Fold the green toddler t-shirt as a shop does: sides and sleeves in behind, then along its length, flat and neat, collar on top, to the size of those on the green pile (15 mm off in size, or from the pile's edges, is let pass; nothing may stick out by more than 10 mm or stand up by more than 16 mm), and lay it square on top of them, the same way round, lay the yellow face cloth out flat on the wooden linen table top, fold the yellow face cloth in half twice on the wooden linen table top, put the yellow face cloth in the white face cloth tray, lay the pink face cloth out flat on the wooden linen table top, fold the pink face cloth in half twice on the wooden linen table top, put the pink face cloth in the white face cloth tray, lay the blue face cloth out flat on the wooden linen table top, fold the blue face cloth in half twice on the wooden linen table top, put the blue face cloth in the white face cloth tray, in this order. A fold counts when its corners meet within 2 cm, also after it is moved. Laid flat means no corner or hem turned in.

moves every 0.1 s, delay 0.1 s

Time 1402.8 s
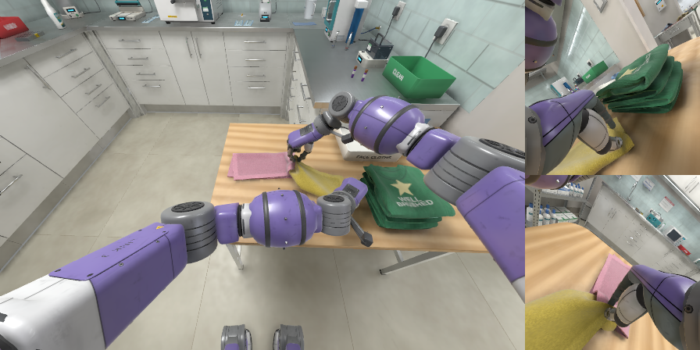C551 R525612357500600504400500501000t515537623i516555624m507545563r490543556e577551292 L563619320526593527438538431009t516470625i515436625m506457574r490460566e460580282 E500552

R504511492497499500500 L500502485e499504497
R503509493497499500500 L500502488t500505500
L500501493
hold
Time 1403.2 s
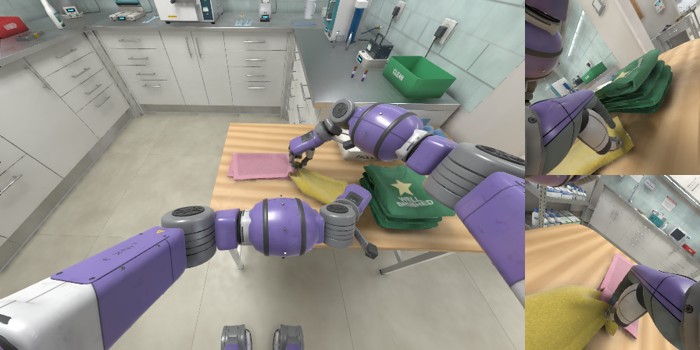C551 R526617354500600500400500500000t515537623i516555624m507545563r490543556e577553291 L563619314526593527438538431009t515470624i515436625m506457574r490460566e460582280 E500552

hold
Lt501504501
L499497499
L498489498t501503501
L497481497
